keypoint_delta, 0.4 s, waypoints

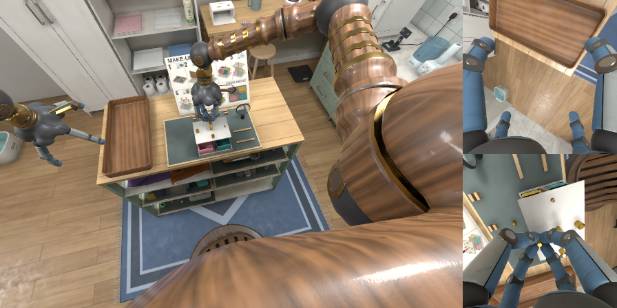R -106 693 579, -1 99 -13, -72 -10 -69, 10, tips 0 -15 178, 13 0 178, 0 15 178, -16 -1 178. L -588 567 398, -19 91 36, 96 26 -15, 195, tips 0 110 179, 110 0 179, 0 -110 179, -110 0 179. Camera 1728, 0 88 48, 100 1 0

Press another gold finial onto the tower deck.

R503511495489499500503502514t500509495i486500491m501488493r514501492 L500500501
